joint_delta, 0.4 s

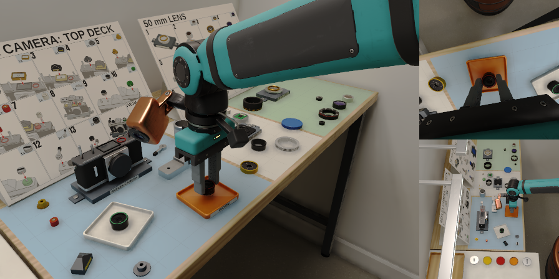R joints 15 2 110 0 68 -14, 632 -155 40, 0 0 -100, 2 100 0, 31. Camera 305 229 419, 56 -67 -49, -77 -64 -1

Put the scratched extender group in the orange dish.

R500503512501483499470
